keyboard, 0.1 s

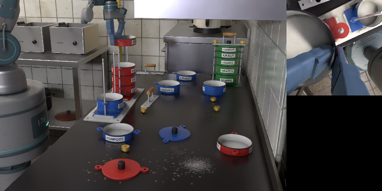R -131 244 1478, 7 99 -9, -81 0 -59, 4. Base. Camera 505, 0 32 95, 100 0 0

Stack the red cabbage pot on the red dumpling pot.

> f9 x4
